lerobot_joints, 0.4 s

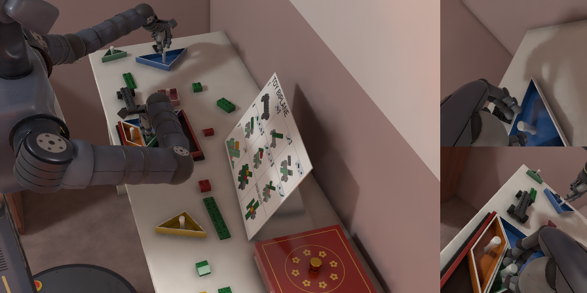R joints 64 -6 -95 78 69 -43 -5, 379 247 55, -3 4 -100, 1 100 4, 8, tips 15 34 124, 24 57 126, 5 57 125, -10 43 56, -22 42 51. L joints 32 49 -4 51 25 -58 28, 554 693 66, 0 0 -100, -64 -77 0, 27, tips 15 -26 124, 23 -69 126, 6 -68 125, -10 -40 66, -21 -39 60. Torso joints 698. Camera 108 -1206 1304, 25 70 -67, 94 -33 1
{"right_j1.pos": 63.6, "right_j2.pos": -5.9, "right_j3.pos": -94.9, "right_j4.pos": 77.7, "right_j5.pos": 69.2, "right_j6.pos": -43.5, "right_j7.pos": -4.7, "right_grip.pos": 9, "right_thumb_x.pos": 15.1, "right_thumb_y.pos": 34.1, "right_thumb_z.pos": 124.1, "right_index_x.pos": 24.1, "right_index_y.pos": 57.1, "right_index_z.pos": 125.7, "right_middle_x.pos": 5.4, "right_middle_y.pos": 57.5, "right_middle_z.pos": 124.6, "right_ring_x.pos": -10.2, "right_ring_y.pos": 42.7, "right_ring_z.pos": 56.0, "right_little_x.pos": -22.0, "right_little_y.pos": 41.7, "right_little_z.pos": 50.7, "left_j1.pos": 32.2, "left_j2.pos": 48.9, "left_j3.pos": -3.7, "left_j4.pos": 51.1, "left_j5.pos": 25.4, "left_j6.pos": -58.3, "left_j7.pos": 28.5, "left_grip.pos": 29, "left_thumb_x.pos": 14.7, "left_thumb_y.pos": -25.9, "left_thumb_z.pos": 124.3, "left_index_x.pos": 23.4, "left_index_y.pos": -68.7, "left_index_z.pos": 125.8, "left_middle_x.pos": 6.0, "left_middle_y.pos": -67.8, "left_middle_z.pos": 125.4, "left_ring_x.pos": -9.7, "left_ring_y.pos": -40.4, "left_ring_z.pos": 66.0, "left_little_x.pos": -21.4, "left_little_y.pos": -39.3, "left_little_z.pos": 59.6, "t1.pos": 698.2}

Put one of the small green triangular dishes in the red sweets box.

{"right_j1.pos": 63.1, "right_j2.pos": -5.6, "right_j3.pos": -92.9, "right_j4.pos": 78.7, "right_j5.pos": 68.2, "right_j6.pos": -45.6, "right_j7.pos": -4.7, "right_grip.pos": 31, "right_thumb_x.pos": 15.1, "right_thumb_y.pos": 22.9, "right_thumb_z.pos": 124.0, "right_index_x.pos": 24.1, "right_index_y.pos": 71.0, "right_index_z.pos": 125.6, "right_middle_x.pos": 5.4, "right_middle_y.pos": 70.0, "right_middle_z.pos": 124.8, "right_ring_x.pos": -10.2, "right_ring_y.pos": 41.7, "right_ring_z.pos": 59.0, "right_little_x.pos": -22.0, "right_little_y.pos": 40.7, "right_little_z.pos": 53.2, "left_j1.pos": 32.8, "left_j2.pos": 47.6, "left_j3.pos": -4.3, "left_j4.pos": 47.6, "left_j5.pos": 24.7, "left_j6.pos": -55.5, "left_j7.pos": 27.9, "left_grip.pos": 15, "left_thumb_x.pos": 14.8, "left_thumb_y.pos": -32.2, "left_thumb_z.pos": 124.3, "left_index_x.pos": 23.7, "left_index_y.pos": -60.3, "left_index_z.pos": 125.7, "left_middle_x.pos": 6.0, "left_middle_y.pos": -60.0, "left_middle_z.pos": 125.5, "left_ring_x.pos": -9.8, "left_ring_y.pos": -40.0, "left_ring_z.pos": 65.1, "left_little_x.pos": -20.7, "left_little_y.pos": -39.1, "left_little_z.pos": 58.9, "t1.pos": 698.3}
